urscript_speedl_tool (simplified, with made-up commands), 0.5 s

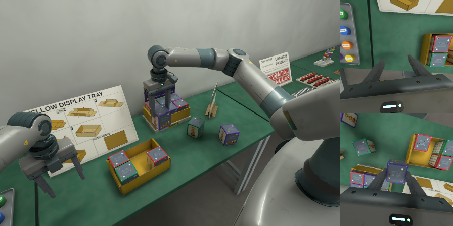R -44 503 669, 0 100 1, -81 0 -59, 67. L -343 556 331, 0 100 0, 72 0 69, 84. Base. Camera 1503, 0 61 79, 100 0 0

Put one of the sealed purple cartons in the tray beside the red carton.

right: speedl(in_tool([0.077, 0.166, 0.025, 0.00, 0.00, 0.02]), a=5)
right: rq_move(124)
left: speedl(in_tool([0.000, -0.002, 0.001, 0.00, 0.00, 0.00]), a=5)
left: rq_move(87)
set_base([0.000, 0.000, 0.000])
